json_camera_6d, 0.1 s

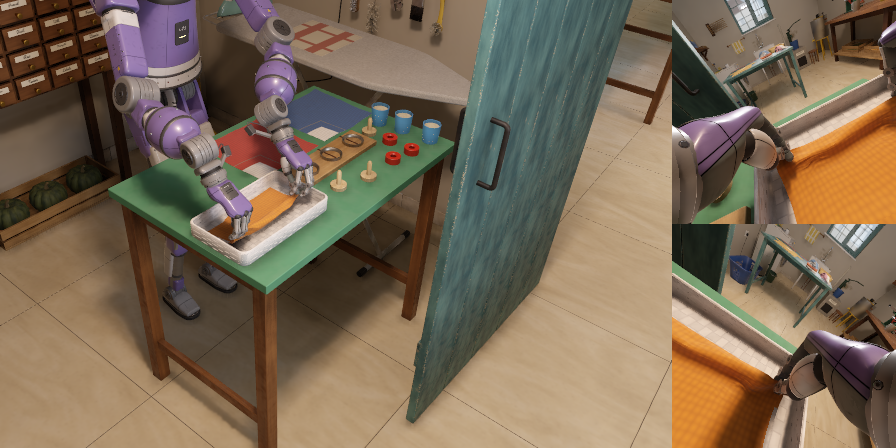R -239 18 1596, -5 79 61, 78 41 -47, 0, tips 16 39 125, 22 51 126, 3 45 125, -13 47 122. L -116 -89 1744, -8 90 43, -79 -32 53, 0, tips 13 -59 117, 21 -47 122, 4 -66 125, -12 -57 122. Base. Camera 1853, 5 -79 -61
{"right": {"position": [-0.239, 0.018, 1.596], "rotation": [0.619, -0.456, 0.640, 0.784, 0.410, -0.466], "gripper": 0.000, "thumb": [0.016, 0.039, 0.125], "index": [0.022, 0.051, 0.126], "middle": [0.003, 0.045, 0.125], "ring": [-0.013, 0.047, 0.122]}, "left": {"position": [-0.116, -0.089, 1.744], "rotation": [-0.612, 0.297, -0.733, -0.787, -0.323, 0.526], "gripper": 0.000, "thumb": [0.013, -0.059, 0.117], "index": [0.021, -0.047, 0.122], "middle": [0.004, -0.066, 0.125], "ring": [-0.012, -0.057, 0.122]}, "base": [0.000, 0.000, 0.000]}

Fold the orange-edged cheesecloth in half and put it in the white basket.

{"right": {"position": [-0.229, 0.031, 1.596], "rotation": [0.619, -0.454, 0.640, 0.784, 0.407, -0.469], "gripper": 0.000, "thumb": [0.021, 0.082, 0.100], "index": [0.017, 0.024, 0.111], "middle": [0.006, 0.034, 0.118], "ring": [-0.013, 0.047, 0.122]}, "left": {"position": [-0.106, -0.075, 1.744], "rotation": [-0.611, 0.286, -0.738, -0.787, -0.314, 0.531], "gripper": 0.000, "thumb": [0.020, -0.078, 0.104], "index": [0.019, -0.034, 0.115], "middle": [0.005, -0.056, 0.120], "ring": [-0.012, -0.057, 0.122]}, "base": [0.000, 0.000, 0.000]}
